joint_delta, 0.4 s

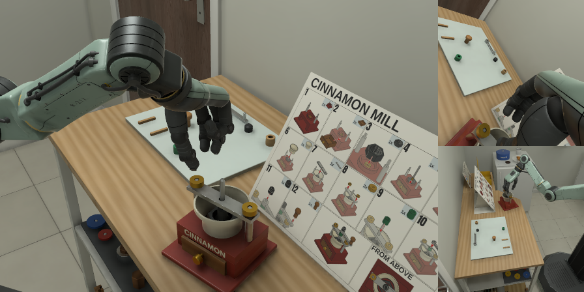R joints 65 51 73 39 -107 -70, 473 -557 206, 7 -13 -99, 94 33 2, 37, tips 20 28 148, 31 84 150, 9 84 149, -13 49 80. Torso joints 588. Base. Camera 47 -1087 668, 55 63 -55, 75 -66 0

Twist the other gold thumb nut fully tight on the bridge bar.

R497525395512475421499t500500500i500500500m500501500r500500500 B500500500
